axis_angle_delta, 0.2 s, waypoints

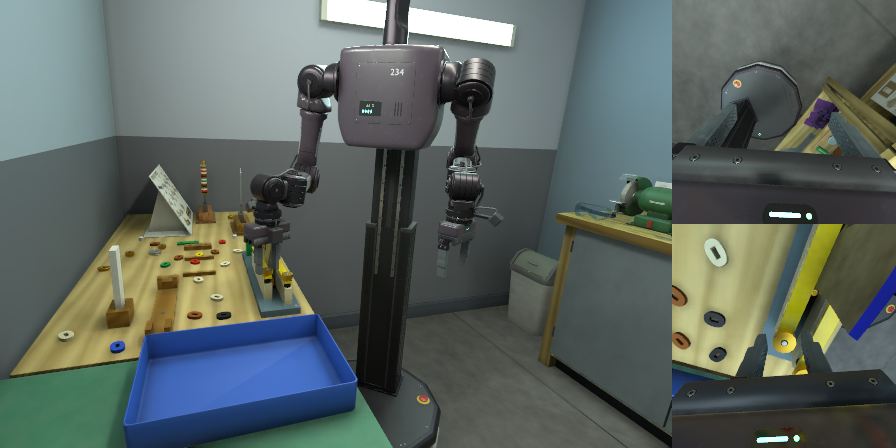R 389 -206 883, -1 -1 -100, -92 40 0, 40. L 222 241 911, 0 0 -100, 93 -36 0, 110. Base. Camera 1185 283 1252, -90 -35 -26, -37 93 5

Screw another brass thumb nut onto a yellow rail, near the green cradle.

right position: 0.1 -0.2 1.6; rotation: -0.29 -0.84 -0.46 0.1; gripper: 4.3
left position: 0.0 0.0 0.0
base: 0.0 0.0 0.0
